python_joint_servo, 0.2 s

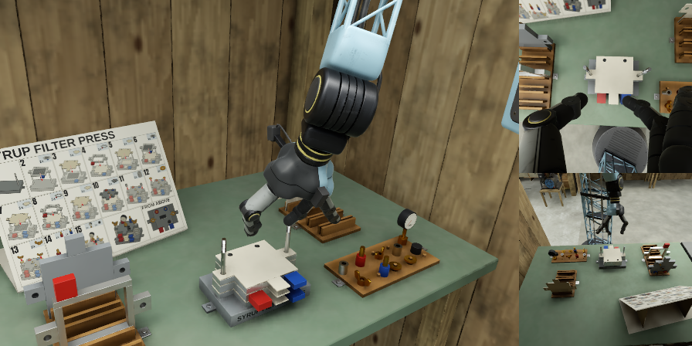R joints -20 61 28 128 39 -41 58, 477 385 1075, 38 20 -90, 39 -92 -4, 60, tips 0 -43 176, 30 121 160, 0 40 178, -30 123 159. Torso joints 900. Base. Camera -208 553 1481, 90 -18 -40, -17 -98 6
arm.servo_j([-0.341, 1.071, 0.492, 2.230, 0.680, -0.718, 1.021])
arm.gripper.move(0.060)
arm.move_thumb(0.000, -0.043, 0.176)
arm.move_index(0.030, 0.121, 0.160)
arm.move_middle(0.000, 0.040, 0.178)
arm.move_ring(-0.030, 0.123, 0.159)
torso.move(0.900)
base.move(0.000, 0.000, 0.000)

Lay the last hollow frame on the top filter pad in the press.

arm.servo_j([-0.223, 1.101, 0.591, 2.136, 0.659, -0.443, 0.980])
arm.gripper.move(0.078)
arm.move_thumb(0.000, -0.054, 0.176)
arm.move_index(0.030, 0.125, 0.156)
arm.move_middle(0.000, 0.050, 0.178)
arm.move_ring(-0.030, 0.125, 0.156)
